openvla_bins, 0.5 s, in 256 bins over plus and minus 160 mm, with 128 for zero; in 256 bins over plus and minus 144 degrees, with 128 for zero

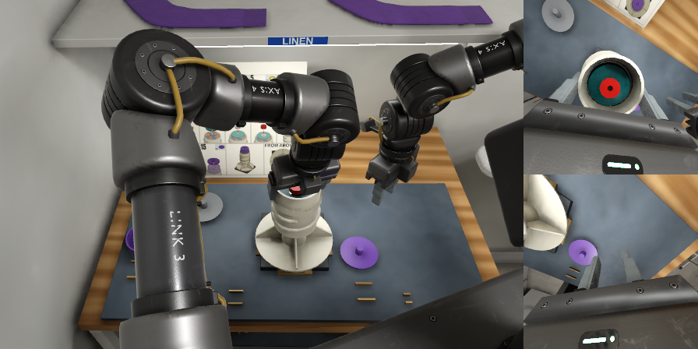R 264 40 891, 2 69 73, 72 -52 47, 38. L 70 27 816, -7 40 91, 97 -20 16, 93. Base. Camera 814, -2 -69 -73

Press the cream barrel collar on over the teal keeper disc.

128 128 128 128 128 128 87 128 132 131 128 128 128 190 128 128 128
